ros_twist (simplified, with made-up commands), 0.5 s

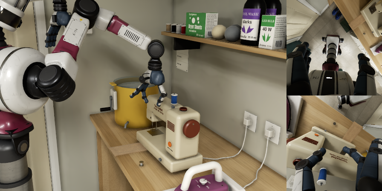R 442 -435 1162, 1 6 -100, 19 98 6, 45, tips 0 -32 145, 23 99 133, 0 31 146, -23 103 129. L 389 -14 1398, 0 0 -100, 0 -100 0, 126, tips 0 76 145, 23 -74 147, 0 -74 147, -23 -74 147. Camera -707 -878 1561, 88 37 -29, 39 -92 0

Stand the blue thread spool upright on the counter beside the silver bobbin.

right_twist: {linear: {x: 0.159, y: -0.112, z: 0.077}, angular: {x: 0.00, y: 0.00, z: 0.00}}
right_gripper: {position: 0.046}
right_thumb: {thumb_x: 0.000, thumb_y: 0.000, thumb_z: 0.000}
right_index: {index_x: 0.000, index_y: -0.002, index_z: 0.002}
right_middle: {middle_x: 0.000, middle_y: 0.000, middle_z: 0.000}
right_ring: {ring_x: 0.000, ring_y: 0.000, ring_z: 0.000}
left_twist: {linear: {x: 0.000, y: 0.000, z: 0.000}, angular: {x: 0.00, y: 0.00, z: 0.00}}
left_gripper: {position: 0.126}
left_thumb: {thumb_x: 0.000, thumb_y: 0.000, thumb_z: 0.000}
left_index: {index_x: 0.000, index_y: 0.000, index_z: 0.000}
left_middle: {middle_x: 0.000, middle_y: 0.000, middle_z: 0.000}
left_ring: {ring_x: 0.000, ring_y: 0.000, ring_z: 0.000}
